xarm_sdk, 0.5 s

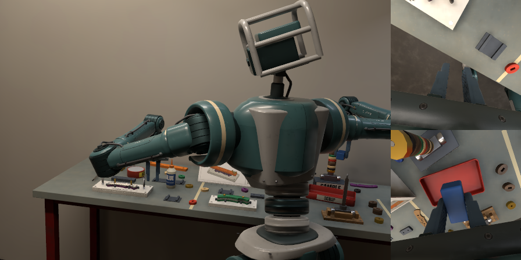R 224 -530 989, 1 0 -100, -84 -55 -1, 30. L 445 206 902, 0 -1 -100, -35 -94 1, 22. Base. Camera -844 734 1388, 86 -47 -21, -47 -88 5
right.set_servo_cartesian([224.1, -529.6, 989.1, -179.7, -0.2, -56.8])
right.set_gripper_position(229)
left.set_servo_cartesian([444.7, 206.4, 902.3, 179.6, -0.2, -20.4])
left.set_gripper_position(174)
base.move(0.0, 0.0, 0.0)

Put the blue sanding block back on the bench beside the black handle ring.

right.set_servo_cartesian([200.4, -649.3, 915.9, -179.7, -0.4, -81.2])
right.set_gripper_position(162)
left.set_servo_cartesian([444.7, 206.4, 902.2, 179.6, -0.2, -20.4])
base.move(0.1, 0.1, 0.0)
